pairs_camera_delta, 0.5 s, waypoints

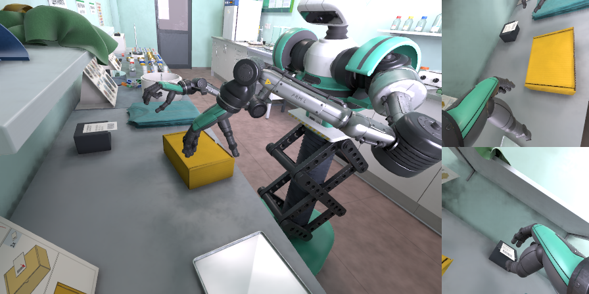R -266 -162 861, -62 78 -2, -56 -47 -68, 39, tips 15 20 125, 24 74 125, 6 74 125, -10 40 66, -21 39 60. L -19 10 564, 9 89 45, 94 6 -32, 96, tips 15 12 123, 21 -106 124, 4 -106 126, -13 -107 122, -28 -104 102. Base. Camera 1244, 7 -86 -50

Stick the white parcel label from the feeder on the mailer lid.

R: position x=-99 y=+51 z=+8 rotation rx=-4.1 ry=+14.9 rz=+6.4 grip=-1 thumb thumb_x=+0 thumb_y=+0 thumb_z=+0 index index_x=+0 index_y=+0 index_z=+0 middle middle_x=+0 middle_y=+0 middle_z=+0 ring ring_x=-1 ring_y=+0 ring_z=+0 little little_x=+0 little_y=+0 little_z=+0 | L: position x=+0 y=+0 z=+0 thumb thumb_x=+0 thumb_y=+0 thumb_z=+0 index index_x=+0 index_y=-1 index_z=+0 middle middle_x=+0 middle_y=+0 middle_z=+0 ring ring_x=+0 ring_y=+1 ring_z=+0 little little_x=+0 little_y=+0 little_z=+0 | base forward=+0 left=+0 turn_left=+0.0
